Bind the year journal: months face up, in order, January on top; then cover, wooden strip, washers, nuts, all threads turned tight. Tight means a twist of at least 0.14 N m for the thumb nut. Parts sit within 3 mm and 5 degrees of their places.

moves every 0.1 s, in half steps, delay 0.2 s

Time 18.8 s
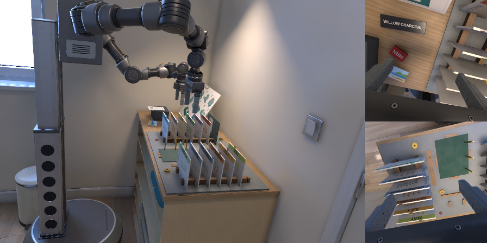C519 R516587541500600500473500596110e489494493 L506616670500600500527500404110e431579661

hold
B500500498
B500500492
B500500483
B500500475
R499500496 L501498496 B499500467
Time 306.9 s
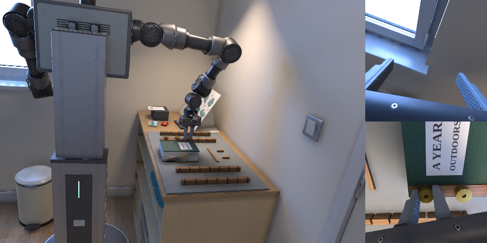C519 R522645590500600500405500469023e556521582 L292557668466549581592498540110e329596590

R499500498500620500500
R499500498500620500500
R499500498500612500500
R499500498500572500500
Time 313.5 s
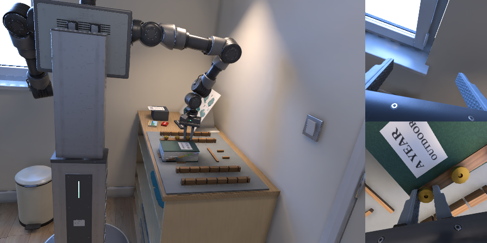C519 R522645590500600500401500517024e556521582 L292557668466549581592498540110e329596590

hold
hold
hold
R499496498
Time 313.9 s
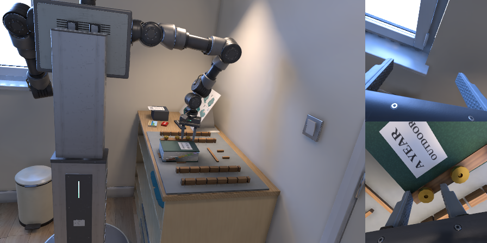C519 R522645590500600500402500518050e556521582 L292557668466549581592498540110e329596590

R499480498
R500458500
R500430500
R498410501
R498408501
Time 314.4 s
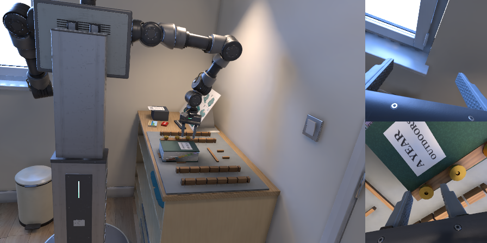C519 R522641590500600500402500518050e556517583 L292557668466549581592498540110e329596590

R500420500
R500452500
hold
R500500500
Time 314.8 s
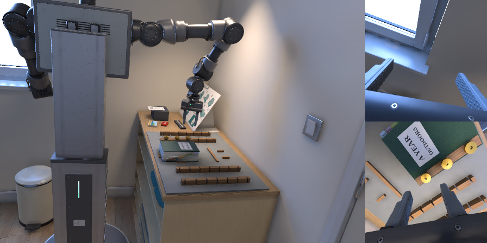C519 R522622590501600500402501518050e554497585 L292557668466549581592498540110e329596590

hold
hold
hold
hold
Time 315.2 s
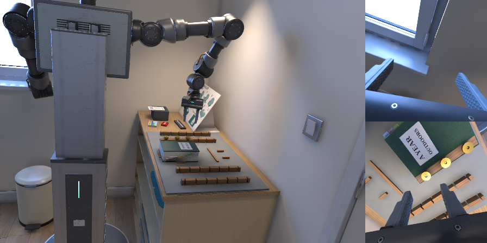C519 R522620590500600500402500518050e553495585 L292557668466549581592498540110e329596590

hold
hold
hold
hold
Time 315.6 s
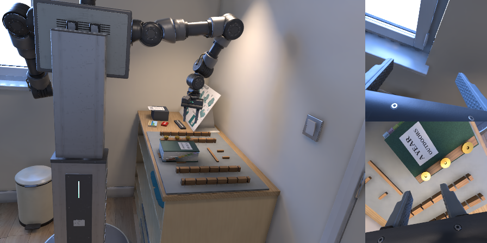C519 R522620590500600500402500518050e553495585 L292557668466549581592498540110e329596590

hold
hold
hold
hold
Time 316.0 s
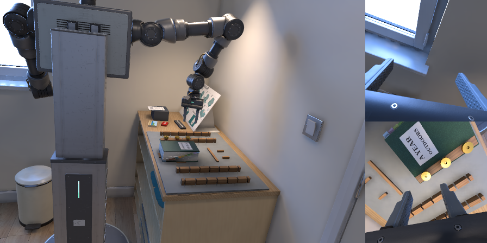C519 R522620590500600500402500518050e553495585 L292557668466549581592498540110e329596590

hold
hold
hold
hold
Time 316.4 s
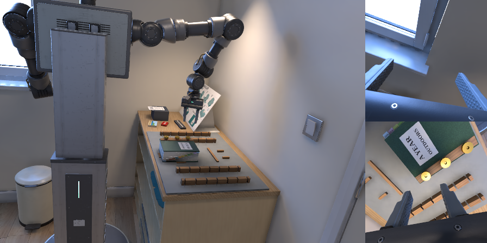C519 R522620590500600500402500518050e553495585 L292557668466549581592498540110e329596590

done
